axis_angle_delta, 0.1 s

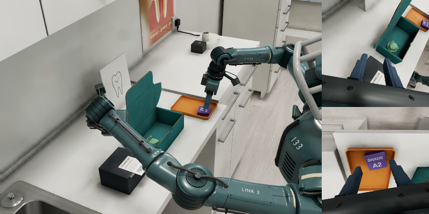R 454 -345 60, 20 1 -98, -10 100 -1, 60. L 651 85 200, 20 -65 -73, -96 -29 0, 36. Base. Camera 189 895 867, 30 -78 -55, -94 -33 -4

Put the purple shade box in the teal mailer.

right position: 0.4 0.1 -2.3
left position: 0.0 0.0 0.0
base: 0.0 0.0 0.0
